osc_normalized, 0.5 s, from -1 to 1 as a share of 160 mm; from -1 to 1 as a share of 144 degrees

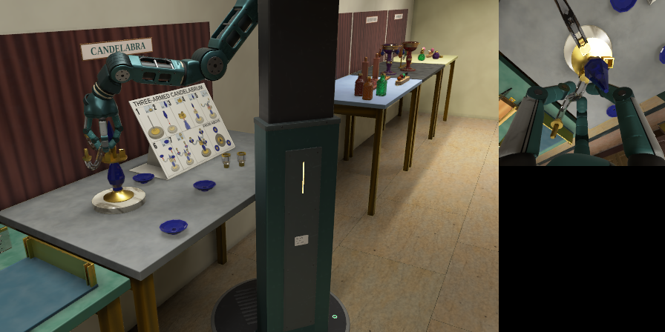R 24 546 208, 6 2 -100, -49 -87 -4, 19, tips 0 -20 153, 14 8 151, -15 9 152. Base. Camera -1264 519 587, 89 -29 -35, -31 -95 -2

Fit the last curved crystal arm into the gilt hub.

[0.129, -0.085, 0.360, 0.002, 0.005, -0.059, 0.37, 0.000, -0.075, 0.000, 0.078, 0.045, 0.006, -0.073, 0.039, 0.006, 0.000, 0.000, 0.000]
